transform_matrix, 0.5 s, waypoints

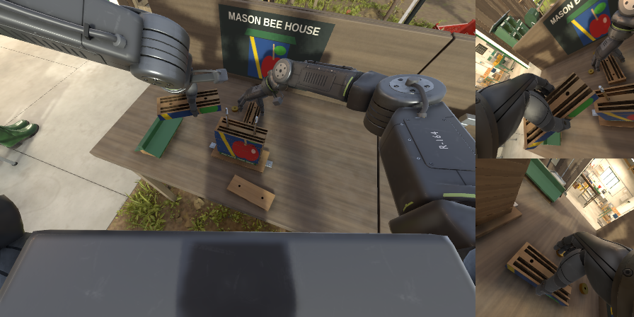R 607 -48 54, 0 -1 -100, 28 96 -1, 74, tips 13 -4 105, 17 83 105, 3 82 105, -11 82 102, -23 80 90. L 446 114 251, 0 1 -100, -98 -20 -1, 52, tips 13 -6 104, 18 -71 106, 4 -71 105, -10 -71 102, -23 -70 92. Base. Camera 119 1 566, 47 1 -88, 1 -100 0
right matrix: -0.961 0.276 -0.004 0.607 0.276 0.961 -0.007 -0.048 0.002 -0.008 -1.000 0.054; gripper: 0.074; thumb: 0.013 -0.004 0.105; index: 0.017 0.083 0.105; middle: 0.003 0.082 0.105; ring: -0.011 0.082 0.102; little: -0.023 0.080 0.090
left matrix: 0.198 -0.980 0.003 0.446 -0.980 -0.198 0.012 0.114 -0.011 -0.005 -1.000 0.251; gripper: 0.052; thumb: 0.013 -0.006 0.104; index: 0.018 -0.071 0.106; middle: 0.004 -0.071 0.105; ring: -0.010 -0.071 0.102; little: -0.023 -0.070 0.092
base: 0.000 0.000 0.000

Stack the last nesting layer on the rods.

right matrix: -0.961 0.276 -0.004 0.607 0.276 0.961 -0.008 -0.048 0.002 -0.009 -1.000 0.054; ring: -0.010 0.083 0.102; little: -0.023 0.083 0.088
left matrix: -0.351 -0.937 0.002 0.437 -0.937 0.351 0.005 -0.012 -0.005 -0.001 -1.000 0.255; gripper: 0.038; thumb: 0.012 -0.037 0.098; index: 0.018 -0.053 0.103; middle: 0.004 -0.062 0.103; ring: -0.010 -0.067 0.102; little: -0.023 -0.068 0.092
base: 0.000 0.000 -0.001
